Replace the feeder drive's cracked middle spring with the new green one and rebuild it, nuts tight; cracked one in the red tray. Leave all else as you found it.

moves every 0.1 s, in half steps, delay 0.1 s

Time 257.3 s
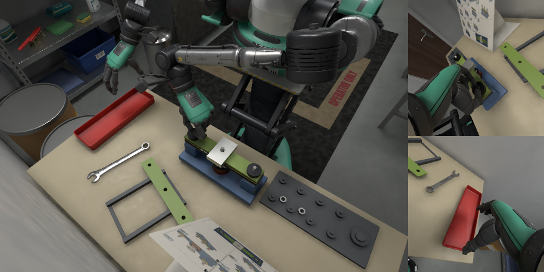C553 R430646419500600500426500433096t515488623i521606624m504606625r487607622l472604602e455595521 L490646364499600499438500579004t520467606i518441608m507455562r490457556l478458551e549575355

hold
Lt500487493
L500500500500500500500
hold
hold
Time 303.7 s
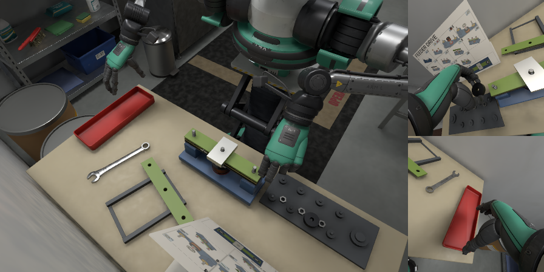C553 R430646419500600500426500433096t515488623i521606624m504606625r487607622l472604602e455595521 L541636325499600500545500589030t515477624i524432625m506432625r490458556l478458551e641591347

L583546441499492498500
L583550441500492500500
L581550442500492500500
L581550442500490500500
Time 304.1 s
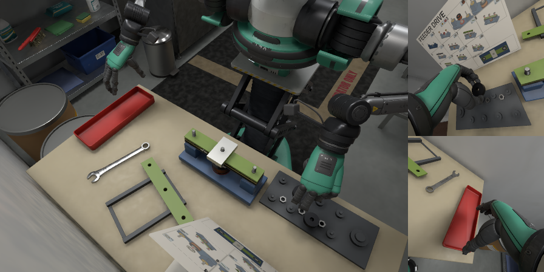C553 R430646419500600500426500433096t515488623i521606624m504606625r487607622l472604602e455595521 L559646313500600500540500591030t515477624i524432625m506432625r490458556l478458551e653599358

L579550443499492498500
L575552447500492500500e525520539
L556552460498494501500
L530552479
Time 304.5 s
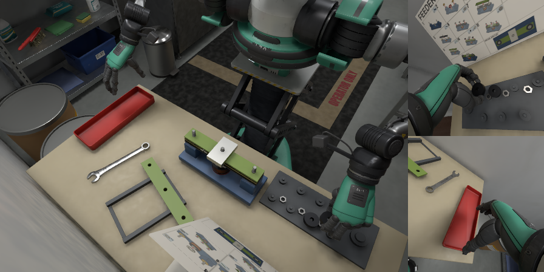C553 R430646419500600500426500433096t515488623i521606624m504606625r487607622l472604602e455595521 L573655302500600501536499593030t515477624i524432625m506432625r490458556l478458551e658602365

L510540493
L500520500
hold
hold
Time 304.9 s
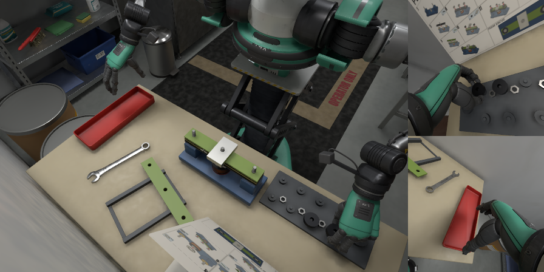C553 R430646419500600500426500433096t515488623i521606624m504606625r487607622l472604602e455595521 L577664299500600500534500594030t515477624i524432625m506432625r490458556l478458551e659602366

hold
hold
L500502500
L501504502
L503506501
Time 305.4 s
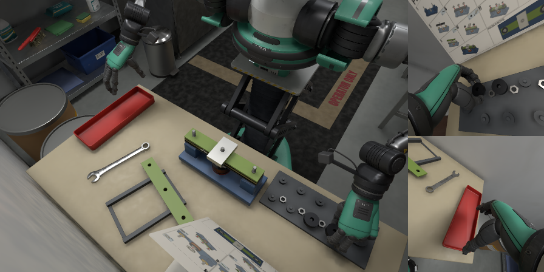C553 R430646419500600500426500433096t515488623i521606624m504606625r487607622l472604602e455595521 L577664299500600500534500594030t515477624i524432625m506432625r490458556l478458551e659602366

L502508499
L500506500
L498502501
L498500501
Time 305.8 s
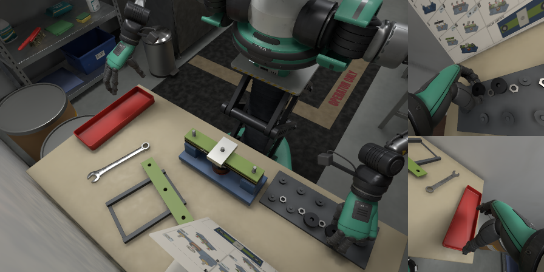C553 R430646419500600500426500433096t515488623i521606624m504606625r487607622l472604602e455595521 L577666299500600500534500594030t515477624i524432625m506432625r490458556l478458551e659602366

L500500500
L500502500
hold
hold
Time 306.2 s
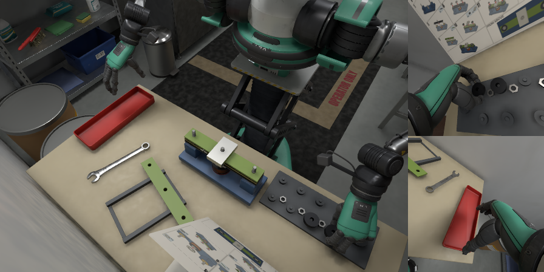C553 R430646419500600500426500433096t515488623i521606624m504606625r487607622l472604602e455595521 L577666299500600500534500594030t515477624i524432625m506432625r490458556l478458551e658602366

L500500500
L500502500
hold
L501502502
hold
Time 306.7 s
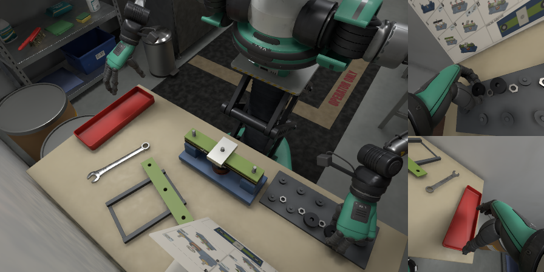C553 R430646419500600500426500433096t515488623i521606624m504606625r487607622l472604602e455595521 L577667299500600500534500594030t515477624i524432625m506432625r490458556l478458551e658602365

L500502500
L500502500
L500502500
L500502500
L500498500
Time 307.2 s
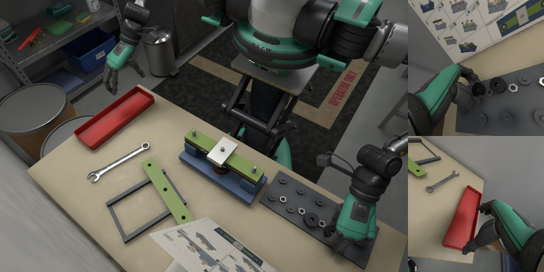C553 R430646419500600500426500433096t515488623i521606624m504606625r487607622l472604602e455595521 L577667299500600500534500594029t515477624i524432625m506432625r490458556l478458551e658602365

hold
hold
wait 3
L500500500500498500500t501492498i500504499m500505498
Lt500499500i500501500m500501500
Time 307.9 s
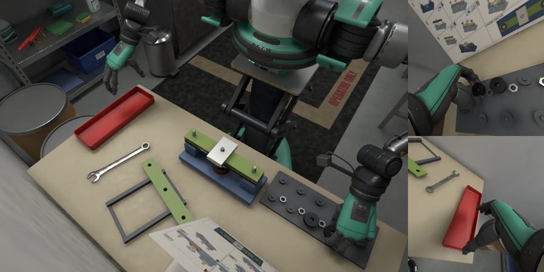C553 R430646419500600500426500433096t515488623i521606624m504606625r487607622l472604602e455595521 L577667299500600500534500594030t515477624i524432625m506432625r490458556l478458551e658602365

Lt500501500i500499500m500499500
L501494502t500501500i500498500m500498500
L499472503t500501500i500497500m500497500
L493448503500502500500t500502500i500497500m500497500
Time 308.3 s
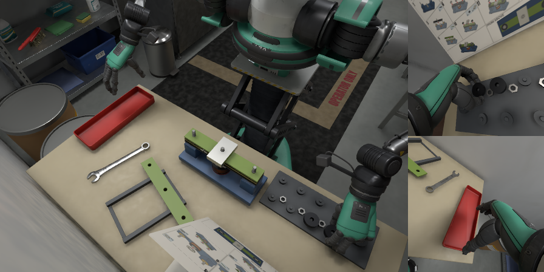C553 R430646419500600500426500433096t515488623i521606624m504606625r487607622l472604602e455595521 L577665300500600500534500594034t515479624i524430625m506430626r490458556l478458551e659602366

L471436518500504500500t500507500i500492500m500491500r500501502l500501501
L446436536500508500500t500512500i500487500m500487500r500502506l501502505
L431440550500510500500t500516500i500483500m500483500l500502504
L424446554502510499500t500517500i500482500m500483500l501502504
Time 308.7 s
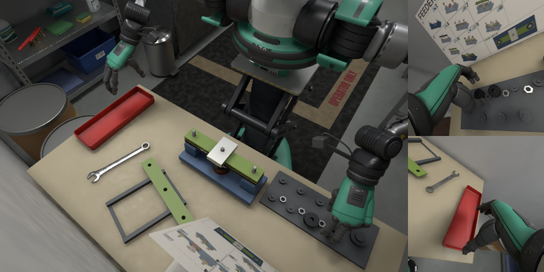C553 R430646419500600500426500433096t515488623i521606624m504606625r487607622l472604602e455595521 L568652306500600499538501592058t515490625i524417625m506417626r490460561l479460555e656601363

L422448555502510499500t500518500i500482500m500482500r500500502l501502503
L422448555500510500500t500514499i499486499m500485499r500500502l501501503
L424450554500510500500i499492500r500500502
L422452555500512500500r500500502
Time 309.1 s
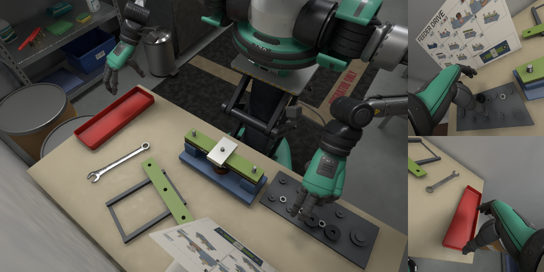C553 R430646419500600500426500433096t515488623i521606624m504606625r487607622l472604602e455595521 L554643316500600500544500590094t515508624i524399625m506399625r490460563l479462558e650598355

L420458556500512500500m500499500r500500502l500500501e438464449
L417468559500510500500l500500501e430458449
L415482560503510501500e420462452
L415496563503510501500e412470460
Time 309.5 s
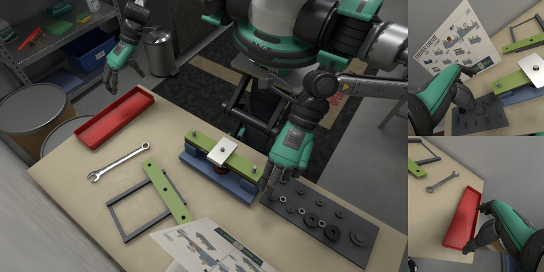C553 R430646419500600500426500433096t515488623i521606624m504606625r487607622l472604602e454595521 L535635330500600500551500586096t515510624i523397625m506396625r490460566l479461559e633589342

L412498562500512500500e407468462
L412498562500512500500e403470468
L417498559500510500500e405474476
L426504555501508502500e411484485
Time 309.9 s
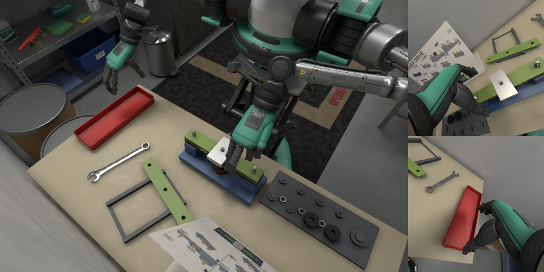C553 R430646419500600500426500433096t515488623i521606624m504606625r487607622l472604602e455595521 L518634341501600500558499582096t515510624i523397625m506396625r490460566l479461559e617584336

L449516537501506502500e438494491
L472526520
L492520506
hold
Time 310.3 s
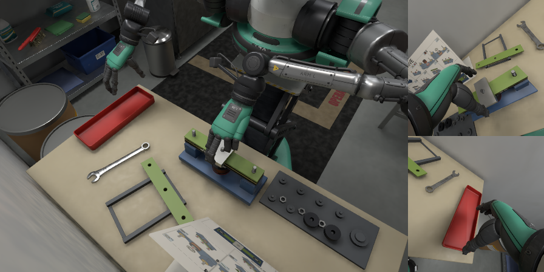C553 R430646419500600500426500433096t515488623i521606624m504606625r487607622l472604602e455595521 L509638348501600500560499580096t515510624i523397625m506396625r490460566l479461559e603582334

L502500499
L500500500
hold
hold
L503514501498502501500
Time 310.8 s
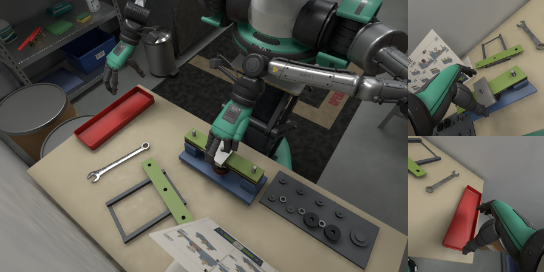C553 R430646419500600500426500433096t515488623i521606624m504606625r487607622l472604602e455595521 L509639348500600500560500580096t515510624i523397625m506396625r490460566l479461559e603582334

L503530501
L503536501
L501528502
L501516502
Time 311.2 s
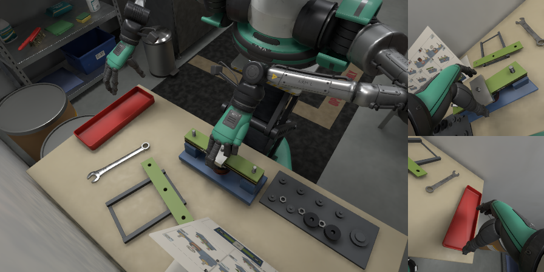C553 R430646419500600500426500433096t515488623i521606624m504606625r487607622l472604602e455595521 L509645348500600500561500579096t515510624i523397625m506396625r490460566l479461559e603585333

hold
L500500500
hold
Lt500495500i500503500m500503500
Lt500493500i500505500m500505500
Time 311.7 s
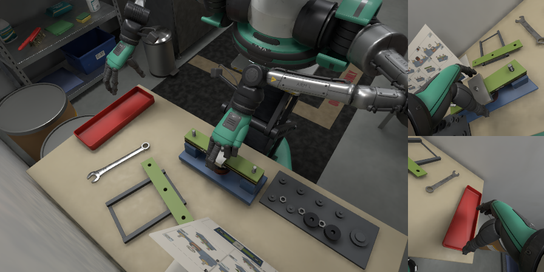C553 R430646419500600500426500433096t515488623i521606624m504606625r487607622l472604602e455595521 L509646348500600500561500579096t515509624i523397625m506397625r490460566l479461559e602586333

Lt500493500i500505500m500505500
Lt500494500i500505500m500505500
Lt500493500i500505500m500505500
Lt500493500i500505500m500505500
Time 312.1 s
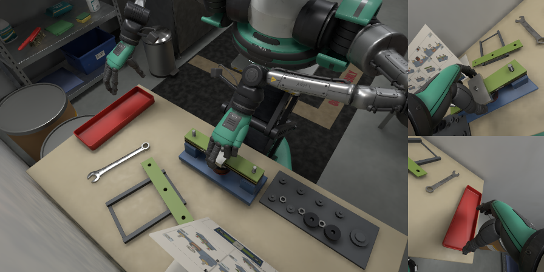C553 R430646419500600500426500433096t515488623i521606624m504606625r487607622l472604602e455595521 L509646348500600500561500579080t515500624i523405625m506404625r490460566l479461559e602586333

Lt500499500i500505500m500505500
Li501500500m500505500
Lt500493501i500502500m500502500
Lt500484501i500504501m500503500r500499498l500499499
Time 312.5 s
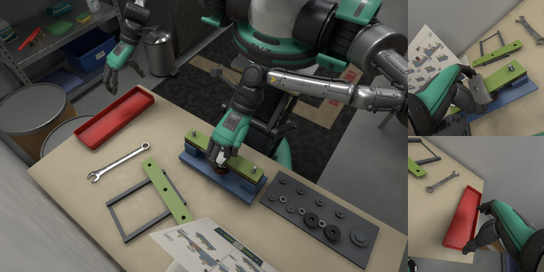C553 R430646419500600500426500433096t515488623i521606624m504606625r487607622l472604602e455595521 L509646348500600500561500579078t515500624i524407625m506407625r490460566l479461559e602586333

Lt501478500i499508501m500506500r500500497l501500497
Lt501479500i500510501m500508500
L500496500m500509500r500500497l501499497
L499486498r500500497l501500497
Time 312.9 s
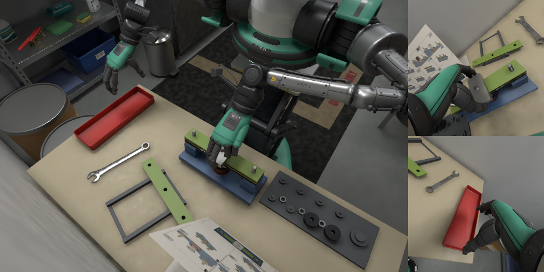C553 R430646419500600500426500433096t515488623i521606624m504606625r487607622l472604602e455595521 L509645348500600500561500579075t515496625i524407626m506406625r490460562l479461556e602586333

L499474498t501481499
L499466498r500500497l500500498
L502462499
L517460490
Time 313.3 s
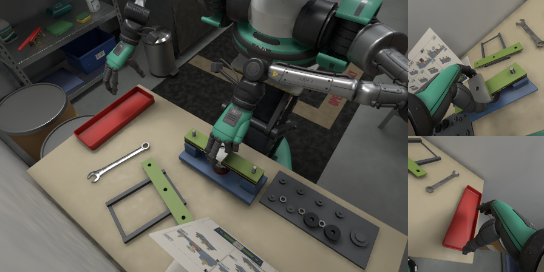C553 R430646419500600500426500433096t515488623i521606624m504606625r487607622l472604602e455595521 L509639348500600500561500579075t515497624i524407626m507407625r491460559l479461553e603584334

L538464478r500499498l500499498e550488512
L563476464
L582490453
L592500447r499499499l500499499
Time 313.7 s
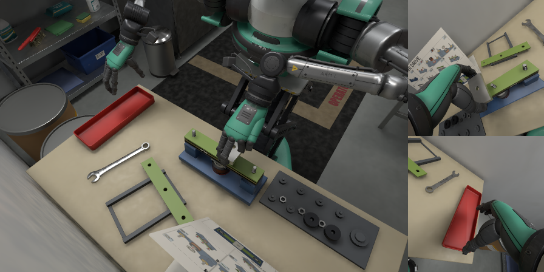C553 R430646419500600500426500433096t515488623i521606624m504606625r487607622l472604602e455595521 L521634341500600500561501579075t515497624i524407626m507407625r491459557l479460551e619584337

L592500446
L590500446
L590504446r500499499l500499500
L590512446
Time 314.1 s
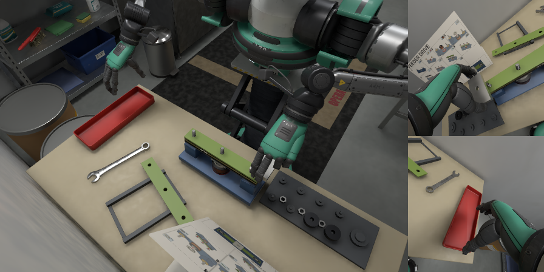C553 R430646419500600500426500433096t515488623i521606624m504606625r487607622l472604602e455595521 L538635331499600500561501579075t515497624i524407626m507407625r490458557l478459551e636590344

L588522447
L586532448501498497500
L584536449e556532567
L585538451e550532567
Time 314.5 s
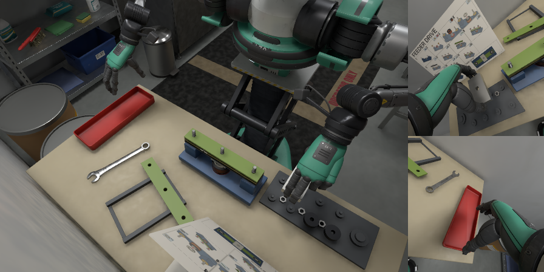C553 R430646419500600500426500433096t515488623i521606624m504606625r487607622l472604602e455595521 L558641319500600500560500580075t515497624i524407626m507407625r490458556l478458551e655599361

L584536449e541530563
L584536449
L585538451
L585538451
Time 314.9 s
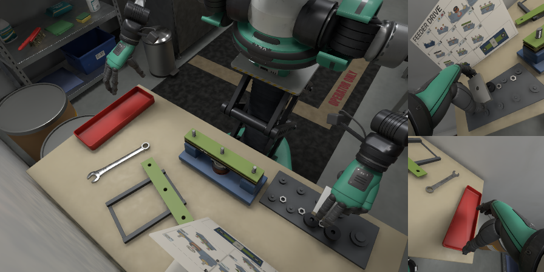C553 R430646419500600500426500433096t515488623i521606624m504606625r487607622l472604602e455595521 L576649308500600500560500580075t515497624i524407626m507407625r490458556l478458551e662604373

L583538450
L578540454e512510530
L567540459e507512519
L542542476
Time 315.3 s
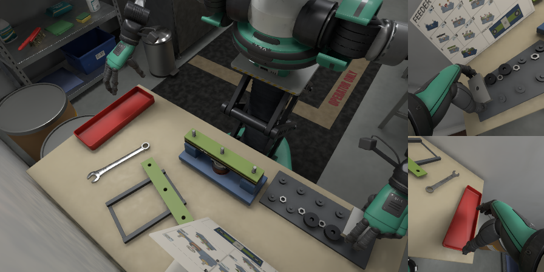C553 R430646419500600500426500433096t515488623i521606624m504606625r487607622l472604602e455595521 L592658298500600500560500580075t515497624i524407626m507407625r490458556l478458551e665606379

L515542490
L502526499
L500508500
hold
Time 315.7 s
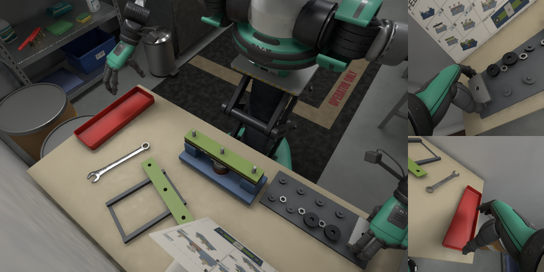C553 R430646419500600500426500433096t515488623i521606624m504606625r487607622l472604602e455595521 L595664297501600500560500580075t515497624i524407626m507407625r490458556l478458551e665606379

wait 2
L501502502
L501504502500498500500
L503506501
L501504502
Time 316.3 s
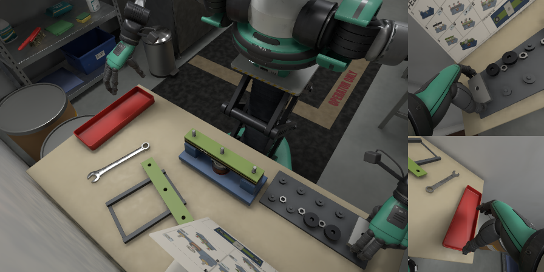C553 R430646419500600500426500433096t515488623i521606624m504606625r487607622l472604602e455595521 L595665297501600500560500580075t515497624i524407626m507407625r490458556l478458551e665606379

L500504500
L500502500
L500502500t502481499i499510500r500499500
hold
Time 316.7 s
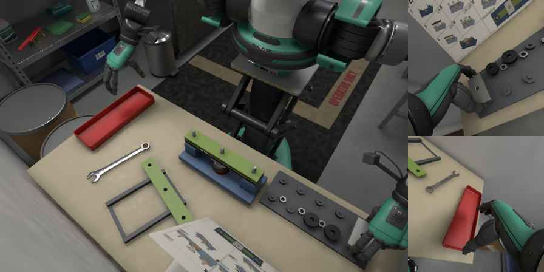C553 R430646419500600500426500433096t515488623i521606624m504606625r487607622l472604602e455595521 L595666297501600500560500580075t515497624i524407626m507407625r490458556l478458551e665606379

L500498500
L500498500
hold
hold
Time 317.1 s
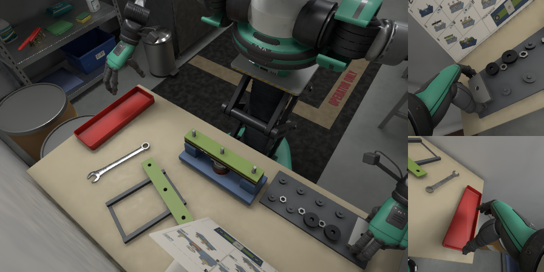C553 R430646419500600500426500433096t515488623i521606624m504606625r487607622l472604602e455595521 L595666297501600500560500580075t516497624i524407625m507407625r490457556l478458551e665606379

hold
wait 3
Ri501500500r500487501l500497502
Ri502500500m501500500r500460494l502476507
Rm502500500r502439468l506444494
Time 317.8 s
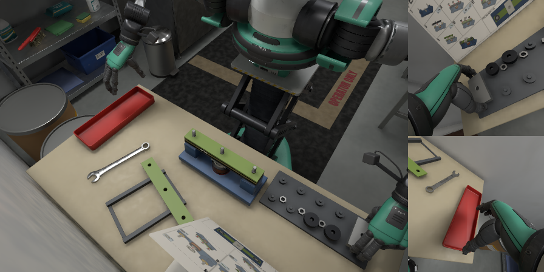C553 R430646419500600500426500433096t515488623i522605624m504606625r487590622l472598606e455595521 L595666297501600500560500580075t516497624i524407625m507407625r490457556l478458551e665606379

Ri502500500m502500500r503448451l507439465 Lt500481499i499510501
Rr502475452l504461454
Rr501495473l502490464
Rl500500488
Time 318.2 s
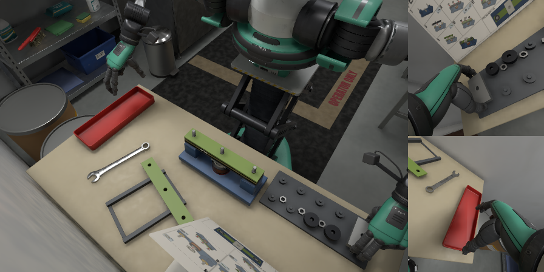C553 R430646419500600500426500433096t515488623i524605624m506606625r490540569l478538565e455595521 L595666297501600500560500580075t516496624i524407625m506407625r490457556l478458551e665606379

Rt500501500i500497501m500499500l501501494 Lt500483500i500509501m500508500
R516496486t500506501i500490501m500493500 Lt500492501i500504501m500504500
R537490465500498500500t500511501i500486501m500488500 Lt500501500i500499500m500499500
R556486445500494500500t500515501i500488500m500488500 L500500500
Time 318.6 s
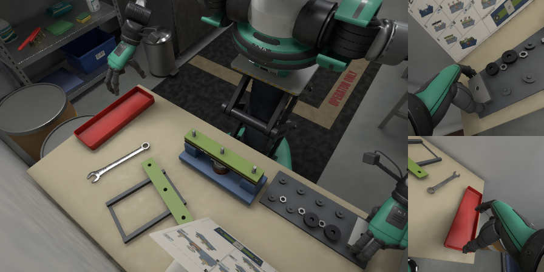C553 R434645416500600499426500433089t515494624i524595626m506600625r490540566l479539560e452596518 L595666297501600500560500580077t515498624i524406626m507406626r490457556l478458551e665606379

R569484432500494500500t500513500i500490500m500488500 Lt500501500i500498500m500498500
R577482424500494500500t500512500i500490500m500488500 L498480501t500502500i500498500m500498500
R580482422501494502500t500506500i500496500m500489500 L496452502t500503500i500496500m500496500
R578480421501494502500t500506500i500496500m500495500 L476438516501494502500t500510500i500494500m500491500r500502503l501502502
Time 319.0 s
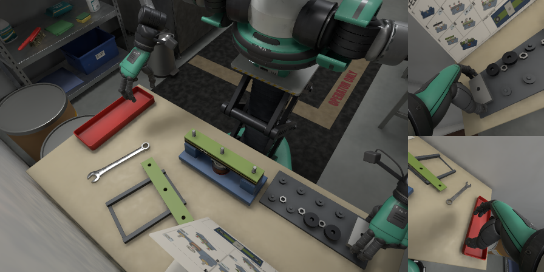C553 R449641400500600500429500430061t515509624i524584626m506585625r490540566l479539559e441600500 L595661297501600500559500580082t515500624i524403625m507403626r490457556l478458551e665606379

R579480423500494500500t500503500i500499500m500499500e464508373 L448440536501486502500t500510500i500494500r500501503l500501503
R579480423500494500500t501515499i499492500m500495499r500500498l500500499 L429448547500482500500m500496500r500502507l501502506
R578480421500494500500t500501500i500498500m500498500r500500499l500500501 L426456548499480498500l500501504
R580482420500494500500r500500501l500500501 L436466542500482500500r500500504
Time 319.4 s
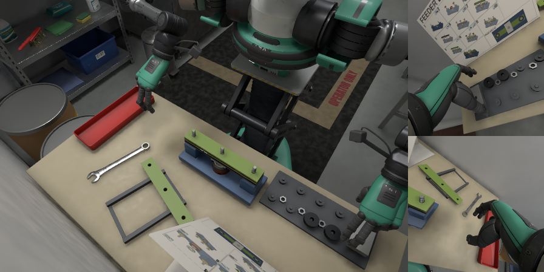C553 R465637384500600500432500427046t516518624i523579626m506580625r490540565l479539559e435601473 L582650306500600500550500587096t516510624i524397625m507396626r490459563l479460556e664604376

R580482420500494500500r500500501l500500501 L449474533500486500500r500500502l500500502
R582488421500494500500 L469484519r500500502
R582492421500494500500 L488492508
R582496421500494500500 L501498502501500502500l500500501
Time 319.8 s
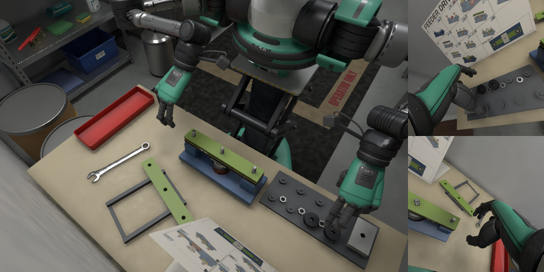C553 R482635367500600501435500424054t515512624i524581626m506581625r490540566l478539560e440601446 L575646310501600499544500590096t516510624i524397625m507396626r490459565l478460558e662603371

R581498419497494499500 Lr500501501l500500501
R579500423497494499500 L500500500
R574500427498494501500
R556510445 Ll501501501
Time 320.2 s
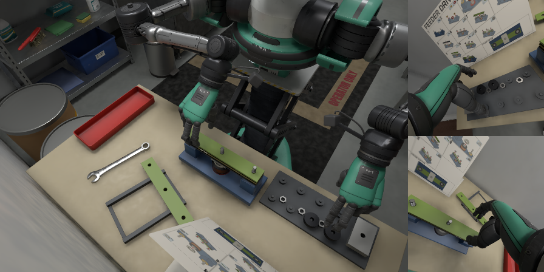C553 R499635351500600501438500422054t515512624i524581626m506581625r490540566l478539560e451599426 L575646310500600500544500590096t516510624i524397625m507396626r490460566l478460559e662603371

R533526467499496498500
R512526488
R502514499
R501502502498500501500
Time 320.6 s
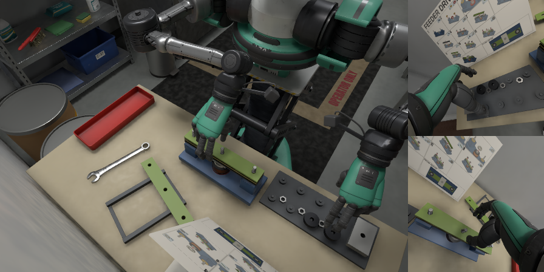C553 R503639346500600501439501421054t515512624i524581626m506581625r490540566l478539560e454601422 L575646310500600500544500590096t516510624i524397625m507396626r490460566l479461560e662603371

R500500500
hold
hold
R496516500
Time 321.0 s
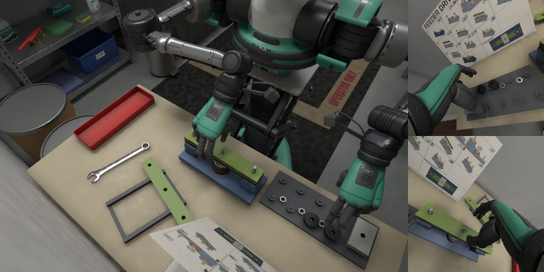C553 R503639346500600500439500421054t515512624i524581626m506581625r490540566l478539560e454601422 L575647310500600500544500590096t516510624i524397625m507396626r490460566l479461560e662603371

R491532500499500498500
R493526499
hold
R500500500
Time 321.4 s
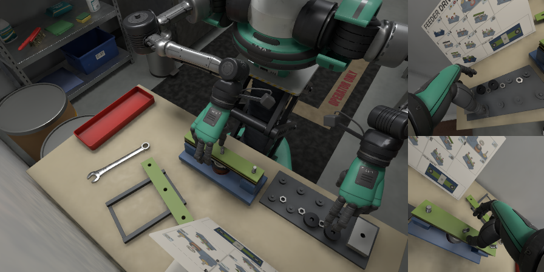C553 R502643346500600500439500421054t515512624i524581626m506581625r490540566l478539560e453603423 L575647310500600500544500590096t516510624i524397625m507396626r490460566l479461560e662603371

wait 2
R500502500
hold
R501504502
hold
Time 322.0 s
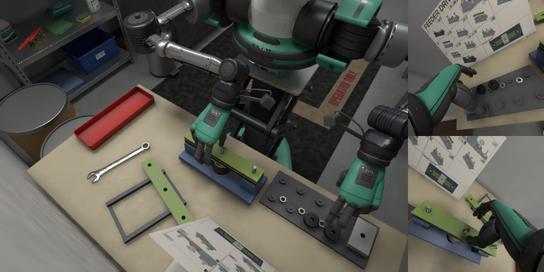C553 R502644346500600500439500421054t515512624i524581626m506581625r490540566l478539560e453603423 L575646310500600500544500590096t516510624i524397625m507396626r490460566l479461560e662603371

R500502500
R500502500
R500504500
hold
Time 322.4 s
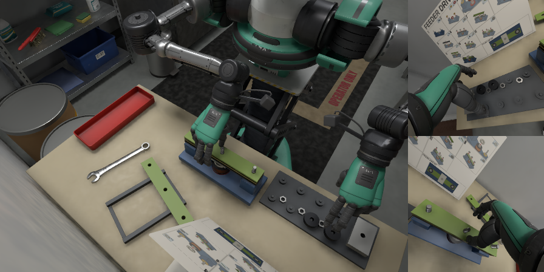C553 R502645346500600500439500421054t515512624i524581626m506581625r490540566l478539560e453604423 L575646310500600500544500590096t516510624i524397625m507396626r490460566l479461560e662603371

R500502500
R500502500
R500504500
hold
